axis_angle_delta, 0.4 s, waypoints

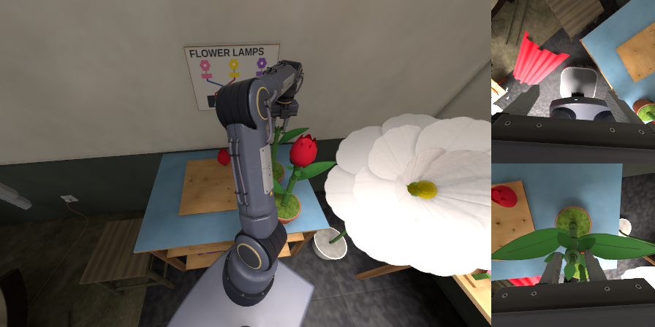R 233 -623 378, 0 0 -100, -77 -64 0, 38. L 432 108 537, 0 0 -100, 0 -100 0, 110. Base. Head -55 48. Camera 17 -66 805, 38 -55 -75, -82 -57 0

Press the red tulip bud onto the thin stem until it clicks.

right position: 0.7 -0.2 2.8; rotation: -0.63 -0.63 -0.45 1.4; gripper: 7.8
left position: 0.0 0.0 0.0; rotation: -0.34 -0.94 0.02 0.1
base: 0.0 0.0 0.0
